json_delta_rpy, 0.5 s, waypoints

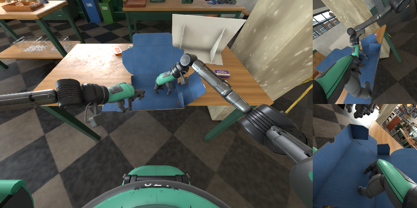R 538 -39 819, 0 -3 -100, 11 99 -3, 28, tips 15 17 125, 15 77 126, 6 43 74, -10 40 66, -22 39 59. L 397 88 903, 17 -22 -96, -58 77 -28, 29, tips 17 -16 107, 16 -77 108, 6 -44 75, -10 -41 66, -22 -39 60. Base. Head 0 46. Camera 139 -1 1263, 58 0 -81, 0 -100 0

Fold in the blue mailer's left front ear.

{"right": {"position": {"x": -1.7, "y": -1.0, "z": -17.8}, "rotation": {"roll": -2.2, "pitch": 1.0, "yaw": 0.1}, "grip": 0.38, "thumb": {"thumb_x": -0.1, "thumb_y": 0.5, "thumb_z": 0.0}, "index": {"index_x": 0.0, "index_y": 15.3, "index_z": 0.5}, "middle": {"middle_x": 0.0, "middle_y": 0.1, "middle_z": 0.0}, "ring": {"ring_x": -0.1, "ring_y": -0.1, "ring_z": -0.5}, "little": {"little_x": 0.3, "little_y": 0.0, "little_z": 0.0}}, "left": {"position": {"x": 17.6, "y": -5.9, "z": -59.1}, "rotation": {"roll": 0.3, "pitch": 1.0, "yaw": -2.6}, "thumb": {"thumb_x": 0.2, "thumb_y": -0.3, "thumb_z": -0.1}, "index": {"index_x": -0.1, "index_y": 0.5, "index_z": 0.2}, "middle": {"middle_x": 0.0, "middle_y": 0.3, "middle_z": 0.6}, "ring": {"ring_x": 0.0, "ring_y": 0.1, "ring_z": -0.3}, "little": {"little_x": 0.5, "little_y": -0.1, "little_z": -0.4}}}
